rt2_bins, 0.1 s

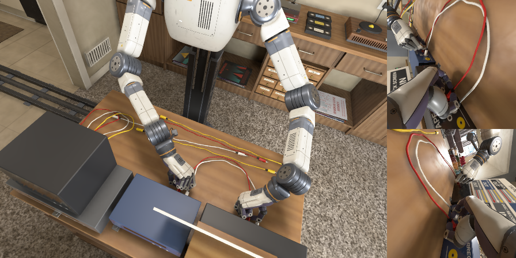R 611 171 827, 53 15 -83, 1 98 19, 6, tips 19 31 108, 18 58 107, 7 45 63, -10 43 55, -22 42 51. L 615 419 826, 53 22 -82, 1 96 26, 6, tips 19 -31 107, 20 -59 108, 6 -45 63, -10 -43 56, -22 -42 51. Camera 900 251 1572, -60 -15 -79, -36 93 10

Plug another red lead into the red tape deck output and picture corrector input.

0 126 128 127 128 128 128 238 128 130 127 129 130 128 128 128 131 128 127 130 128 128 128 126 129 127 128 128 128 239 127 126 128 127 127 128 128 129 130 128 129 130 128 130 130
